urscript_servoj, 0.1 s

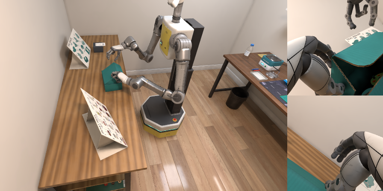R joints 13 5 -30 130 -12 -76 24, 576 -77 221, 46 15 -88, 86 18 48, 53, tips 13 17 134, 26 85 135, 7 85 135, -11 43 71. L joints 3 32 -33 118 24 -13 8, 571 102 132, 55 -54 -64, -52 38 -76, 46, tips 14 -20 134, 26 -81 135, 7 -82 136, -11 -43 71. Torso joints 746. Base. Camera 654 1252 1022, -21 -69 -69, -97 24 6
servoj([0.2242, 0.0906, -0.5273, 2.2708, -0.2143, -1.3294, 0.4145]) # right
rq_move(126) # right
set_thumb([0.013, 0.017, 0.134]) # right
set_index([0.026, 0.085, 0.135]) # right
set_middle([0.007, 0.085, 0.135]) # right
set_ring([-0.011, 0.043, 0.071]) # right
servoj([0.0467, 0.5592, -0.5686, 2.0641, 0.4259, -0.2343, 0.1408]) # left
rq_move(142) # left
set_thumb([0.014, -0.020, 0.134]) # left
set_index([0.026, -0.081, 0.135]) # left
set_middle([0.007, -0.082, 0.136]) # left
set_ring([-0.011, -0.043, 0.071]) # left
set_torso([0.746])
set_base([0.000, 0.000, 0.0000])

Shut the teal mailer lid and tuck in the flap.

servoj([0.3766, 0.0387, -0.6378, 2.2033, -0.2911, -1.6793, 0.5666]) # right
rq_move(125) # right
set_ring([-0.010, 0.043, 0.071]) # right
servoj([0.0459, 0.5607, -0.5696, 2.0642, 0.4263, -0.2333, 0.1400]) # left
rq_move(147) # left
set_index([0.026, -0.078, 0.134]) # left
set_base([0.000, 0.000, 0.0002])
